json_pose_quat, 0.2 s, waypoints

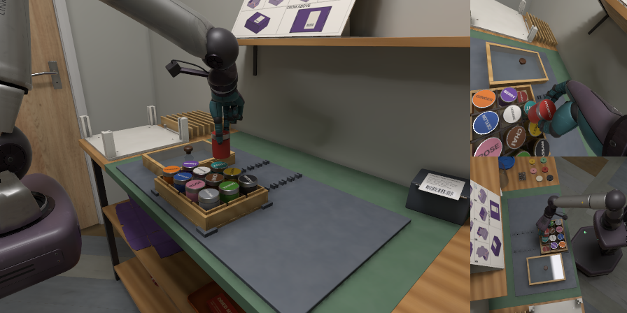R 515 21 172, -1 0 -100, 70 71 -1, 41, tips 15 17 124, 24 73 126, 7 72 125, -10 43 56, -22 42 51. Base. Camera 93 -549 394, 59 72 -37, 77 -64 -1
{"arm": {"position": [0.515, 0.021, 0.172], "rotation": [0.002, -0.381, -0.924, 0.003], "gripper": 0.041, "thumb": [0.015, 0.017, 0.124], "index": [0.024, 0.073, 0.126], "middle": [0.007, 0.072, 0.125], "ring": [-0.010, 0.043, 0.056], "little": [-0.022, 0.042, 0.051]}, "base": [0.000, 0.000, 0.000]}

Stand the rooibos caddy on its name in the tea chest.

{"arm": {"position": [0.523, 0.088, 0.158], "rotation": [0.001, -0.381, -0.924, 0.001], "gripper": 0.026, "thumb": [0.016, 0.032, 0.122], "index": [0.023, 0.065, 0.124], "middle": [0.006, 0.065, 0.123], "little": [-0.021, 0.042, 0.051]}}
